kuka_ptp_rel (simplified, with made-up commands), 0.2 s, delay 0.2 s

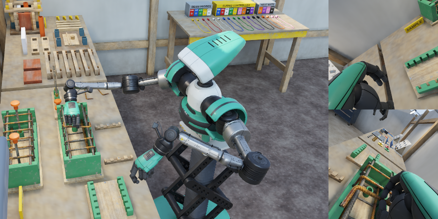R joints 66 35 -35 51 100 -90 -76, 598 -246 161, 2 27 -96, 16 95 26, 0, tips 17 36 107, 19 54 107, 6 43 66, -9 41 60, -20 37 56. L joints 88 82 -67 125 71 -78 47, 462 300 274, 0 0 -100, -100 -6 0, 41, tips 15 -19 125, 24 -74 125, 6 -74 126, -9 -40 65, -21 -39 60. Torso joints 267. Base. Camera 885 1249 1284, -38 -74 -55, -91 41 7

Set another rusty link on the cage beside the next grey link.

R: PTP_REL {A1 0.21, A2 -0.10, A3 -0.02, A4 -0.42, A5 -0.08, A6 -0.12, A7 -0.20}
R: GRIP(0.5)
L: PTP_REL {A1 -0.02, A2 -0.02, A3 -0.01, A4 -0.05, A5 0.00, A6 0.02, A7 -0.03}
L: GRIP(40.4)
